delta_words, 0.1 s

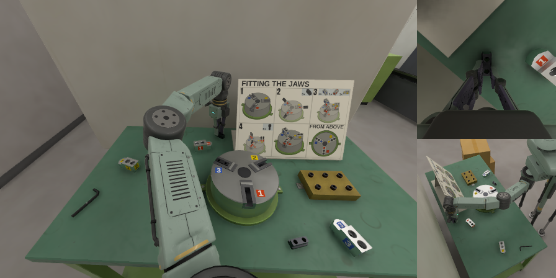R 48 457 633, 0 100 0, -67 0 -74, 14. Base. Camera 485, 0 63 78, 100 0 0

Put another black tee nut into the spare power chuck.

R up 11 close 14 B500500500
